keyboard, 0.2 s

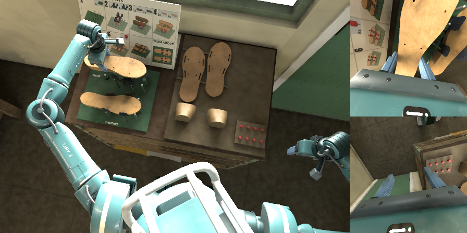R 456 913 105, 1 100 0, -98 1 19, 80. L -275 937 476, 0 100 0, -14 0 -99, 55. Base. Camera 1951, 0 97 26, 100 0 0

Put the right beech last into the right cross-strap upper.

L> x10
